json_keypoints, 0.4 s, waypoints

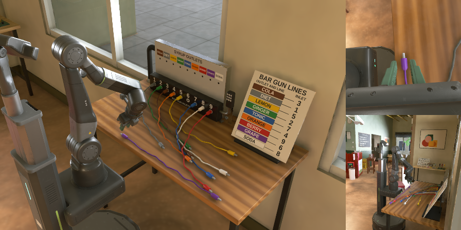R 307 29 75, 0 50 -86, 100 -1 0, 27. Base. Camera -513 -1095 1061, 59 58 -56, 70 -72 0
{"arm": {"points": [306.9, -31.7, 178.4, 283.7, 28.8, 74.7, 330.7, 28.4, 74.6]}, "base": [0.0, 0.0, 0.000]}

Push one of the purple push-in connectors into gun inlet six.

{"arm": {"points": [306.4, -28.4, 125.2, 283.7, 31.7, 21.1, 330.7, 31.3, 21.2]}}
